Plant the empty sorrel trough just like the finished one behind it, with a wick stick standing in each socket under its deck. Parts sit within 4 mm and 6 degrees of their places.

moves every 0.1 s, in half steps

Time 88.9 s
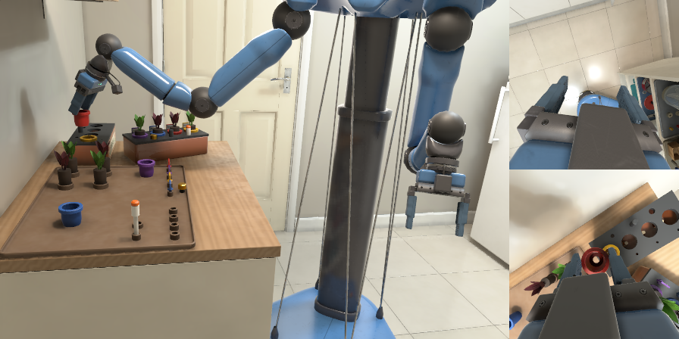C520 R365580597452587510521500598052e464567593 L606609469491593463403500525094e628593558

R490528606501514502500
R492532593500512500500
R494534573500510500500
R496532549500508500500
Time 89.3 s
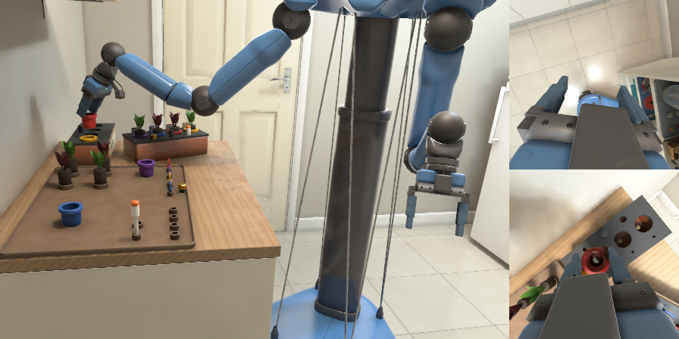C520 R363588617452587514530500596052e465567601 L606609469491593463403500525094e628593558

R498526524
R500516507
hold
R502500499500502500500
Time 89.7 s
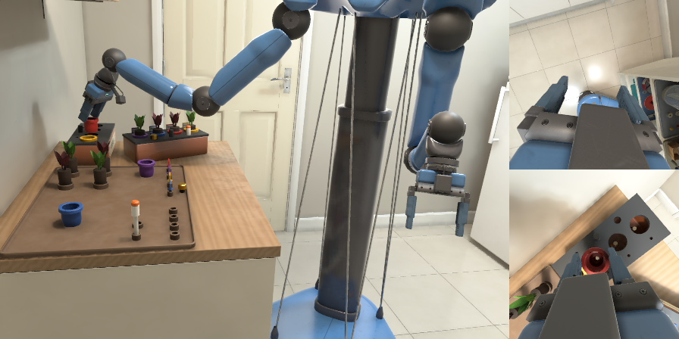C520 R363592620453587515531500595052e465568603 L606609469491593463403500525094e628593558

hold
hold
hold
R498504501
R499510503
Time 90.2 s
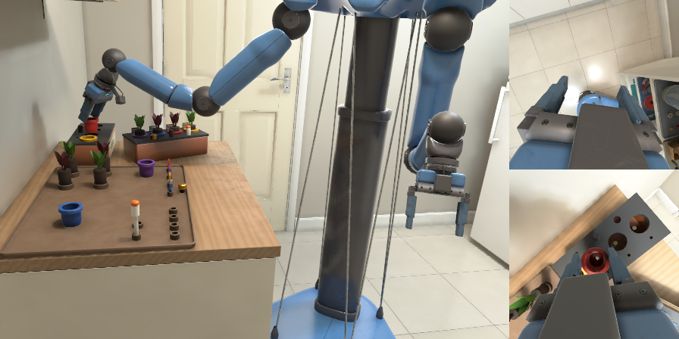C520 R363592620453587516532500595052e465568603 L606609469491593463403500525094e628593558

R499522503
R501534502
R500536500
R500532500
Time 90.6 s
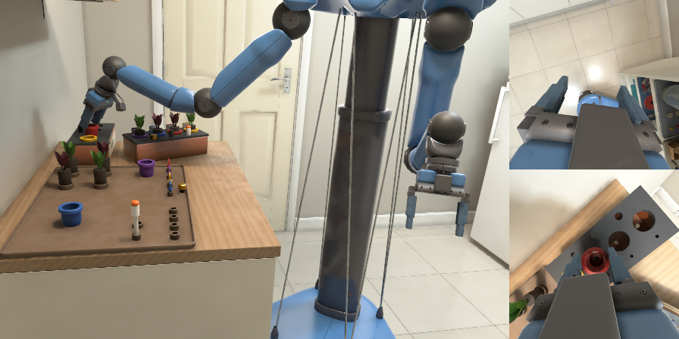C520 R363598621453587516532500595052e467569602 L606609469491593463403500525094e628593558

R500524500
R502520499
R500514500
R500508500
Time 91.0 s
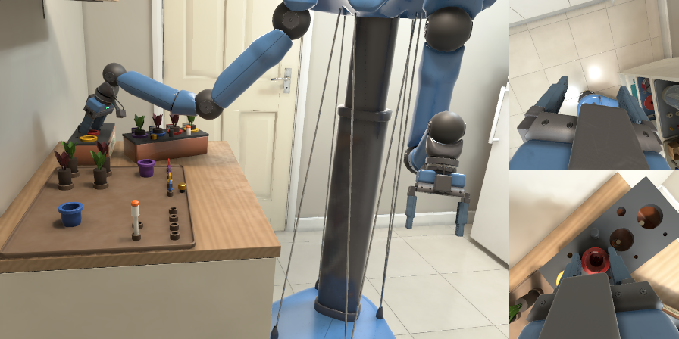C520 R363603620453587516532500595052e468570602 L606609469491593463403500525094e628593558

hold
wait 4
R500502500500500500516
hold
hold
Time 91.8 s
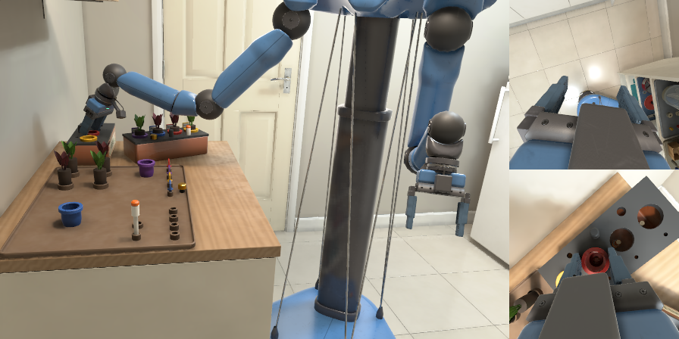C520 R363603621452587516532500595054e468570602 L606609469491593463403500525094e628593558

hold
hold
hold
R501496502
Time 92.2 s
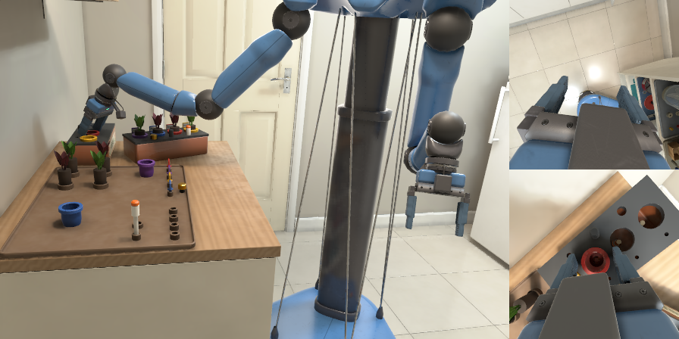C520 R363604621453587516532500595068e468570602 L606609469491593463403500525094e628593558

R501492502
R500488500
R500484500
R503474489
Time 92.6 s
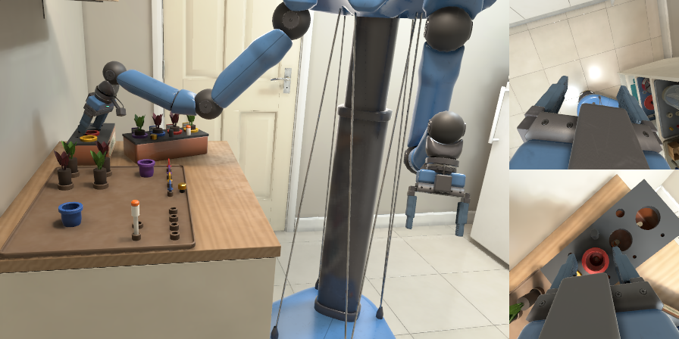C520 R363601620453587516532500595068e468570602 L606609469491593463403500525094e628593558

R505460474500498500500
R513456451501496497500
R520460423500496496500
R523466405498496497500
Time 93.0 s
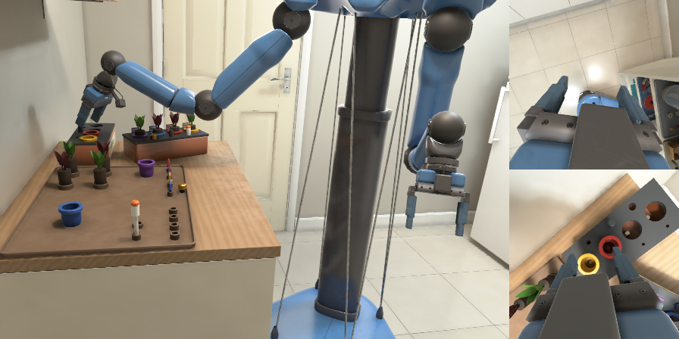C520 R366593610454587515530500595068e467570598 L606609469491593463403500525094e628593558

R524470400498494497500
R524474400500494496500
R523476398500494496500
R525476397497492495500
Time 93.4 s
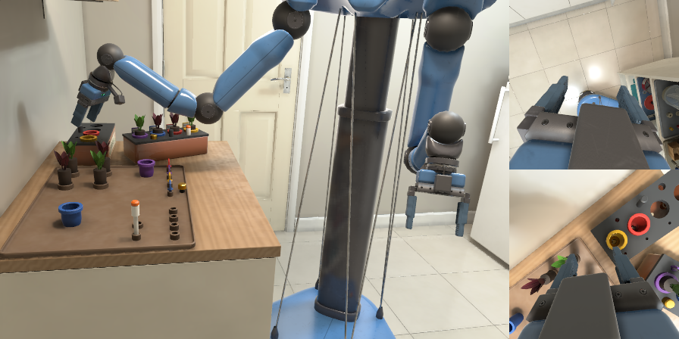C520 R372586585456589512525500597068e468571588 L606609469491593463403500525094e628593558

R525480397499492494500
R525484397499494494500
R525490397499494494500
R525494397500492496500
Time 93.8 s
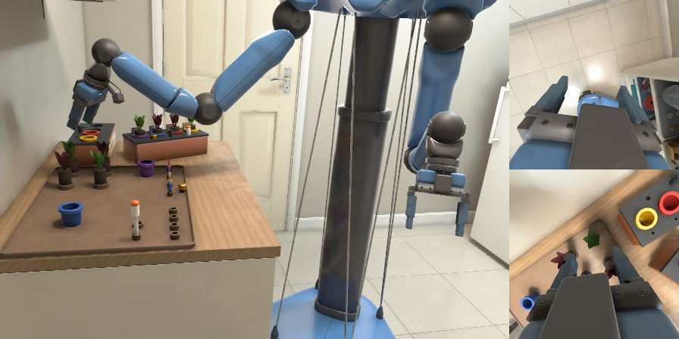C520 R378583562459591509520499598068e468569578 L606609469491593463403500525094e628593558

R524500395498492497500
R526506394497492495500
R527512396499492494500
R525516397499492494500
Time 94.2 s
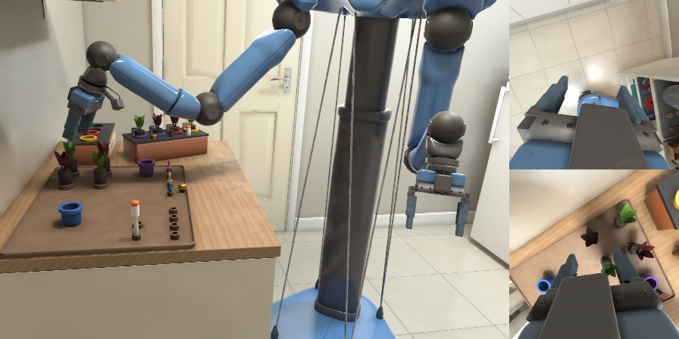C520 R384585539462592506514499599068e470567568 L606609469491593463403500525094e628593558

R525520397499492494500
R526526399500492496500
R524528400498492497500
R525532401498494497500
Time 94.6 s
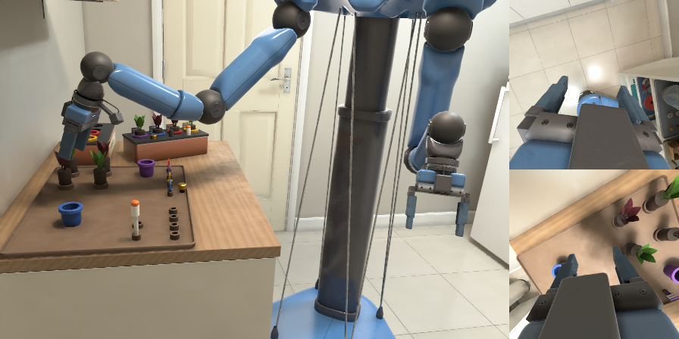C520 R389591516465594503508500600068e472563558 L606609469491593463403500525094e628593558

R524532402500494496500
R524534402500494496500
R523536405498494497500
R521538418498494497500
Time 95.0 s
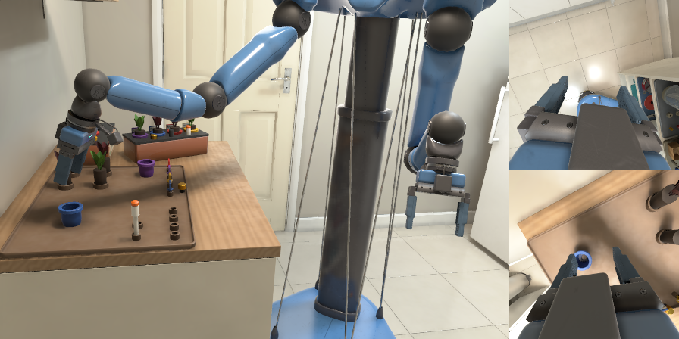C520 R395599495468595502504499600068e473557548 L606609469491593463403500525094e628593558

R515538435
R511534459499498498500
R505526481
R500516493
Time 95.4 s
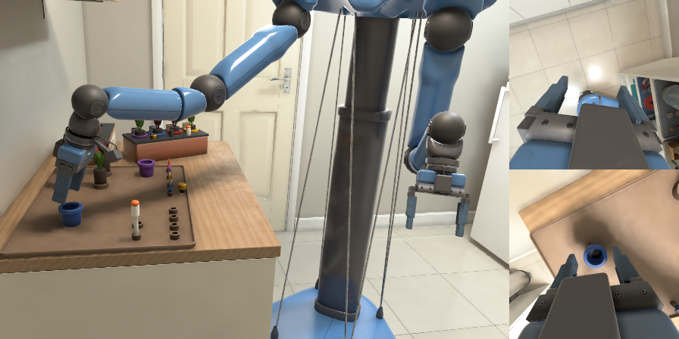C520 R397606487469595502503499600068e473551542 L606609469491593464403500525094e628593558

hold
hold
hold
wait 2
R501508502
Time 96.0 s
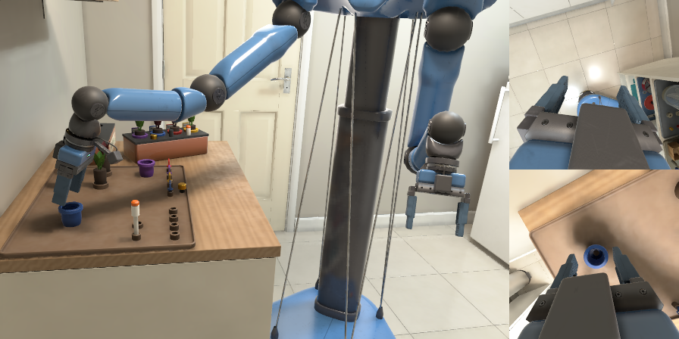C520 R397607487469595501503499600068e473551542 L606609469491593464403500525094e628593558

R501516502
R501522502
R500524500498498501500
R500520500
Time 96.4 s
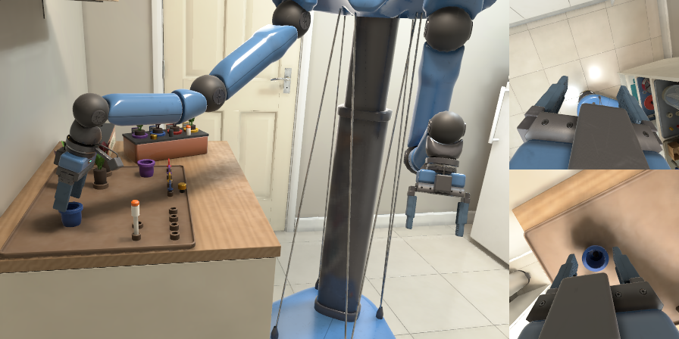C520 R397611487469595501502500600068e473551542 L606609469491593463403500525094e628593558

R500514500
hold
R500500500
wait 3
R500500500500500500481
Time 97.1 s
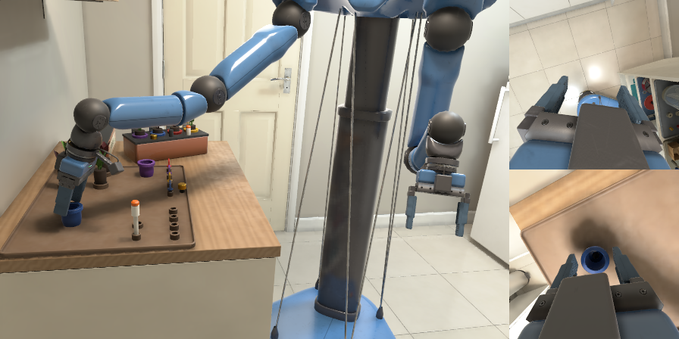C520 R397613487469595500502500600068e473552542 L606609469491593463403500525094e628593558

hold
hold
hold
hold
hold
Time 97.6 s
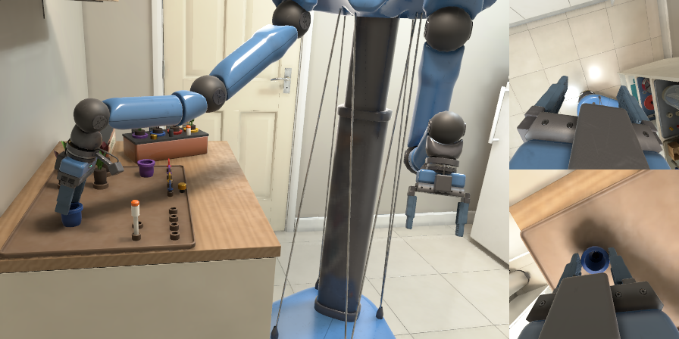C520 R397613487469595500502500600053e473551542 L606609469491593463403500525094e628593558

R501494502
R501484502
R500466504500502500500
R497446511500506500500
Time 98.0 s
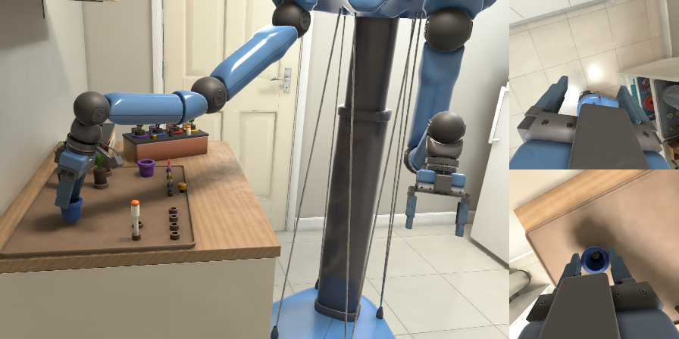C520 R397608488469595501503500600053e473552543 L606609469491593464403500525094e628593558

R492432530500510500500
R487426552502514499500
R484430572501518497500
R481436586500520500500
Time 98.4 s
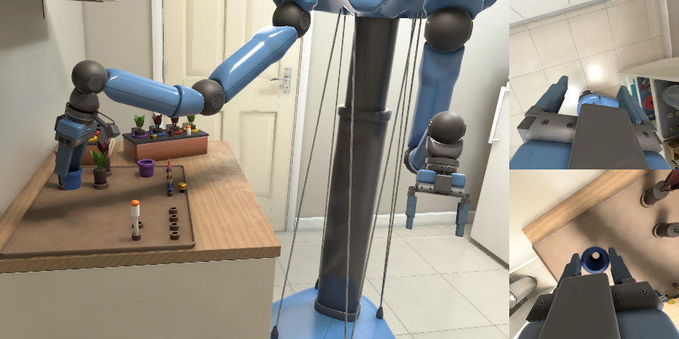C520 R394592500469595504514501599053e472555547 L606609469491593464403500525094e628593558

R479448594500520500500
R478456597502520499500
R477460599502522499500
R476464600500524500500
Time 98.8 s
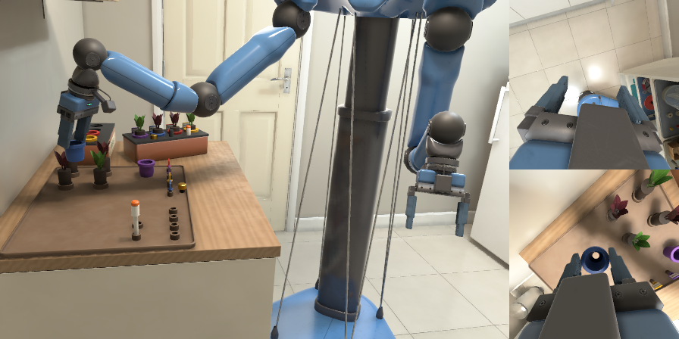C520 R389583522471595509530501595053e468558555 L606609469491593464403500525094e628593558

R476470600499524503500
R475472603499522505500
R475476603498522508500
R475480603498524508500
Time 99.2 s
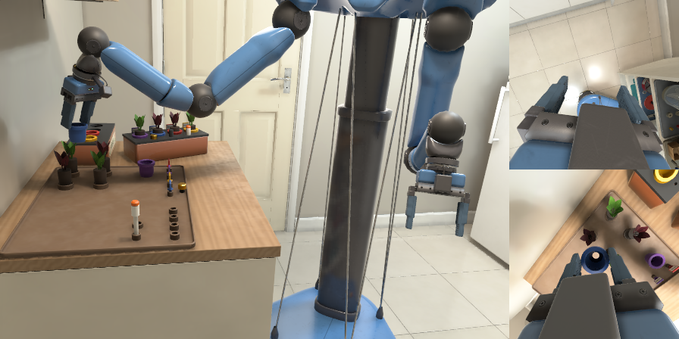C520 R383577544468594512546504589053e465561565 L606609469491593463403500525094e628593558

R476484605500524507500
R474488606499524505500
R474492606499524503500
R476496605500524500500
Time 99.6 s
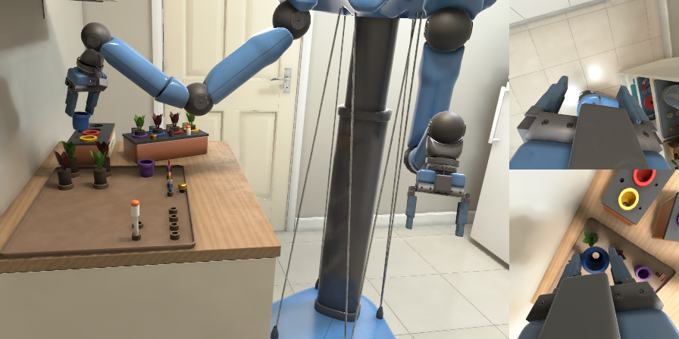C520 R377575567468593517561507579053e462562575 L606609469491593464403500525094e628593558

R479502606501526497500
R479506606501526495500
R479508606500526493500
R481514605499526491500
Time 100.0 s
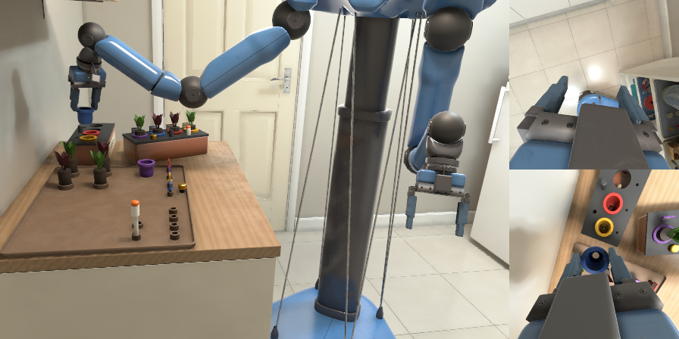C520 R372577591477594523576503565053e457558585 L606609469491593464403500525094e628593558

R480518603500524493500
R480520603501524495500
R480520603501522497500
R478520601500520500500
